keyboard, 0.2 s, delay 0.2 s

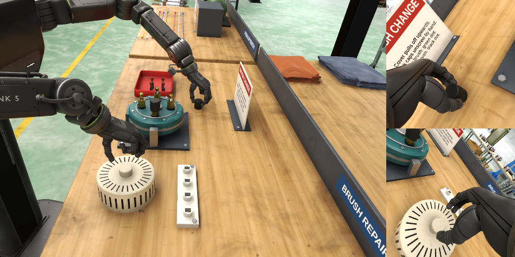R -131 436 516, 0 100 0, 91 0 41, 46, tips 12 10 104, 20 68 105, 6 69 105, -9 33 56, -18 32 50. L 60 527 960, 0 100 0, -93 0 36, 26, tips 12 -17 105, 20 -56 106, 6 -56 106, -8 -34 55, -18 -33 50. Base. Camera 1435, 4 56 83, 100 -7 0

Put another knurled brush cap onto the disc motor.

L> r25 s1 q4 x18 thumb 1 -7 -3 index -1 4 -1 middle 0 4 -1 little 0 0 -1
